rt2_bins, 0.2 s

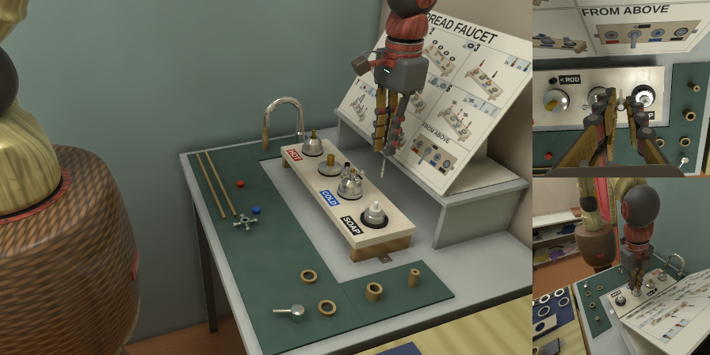R 705 105 198, 0 -1 -100, 24 -97 1, 12. Camera 398 -597 599, 8 83 -55, 100 -10 -1

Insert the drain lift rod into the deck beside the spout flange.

0 122 162 134 127 129 126 238
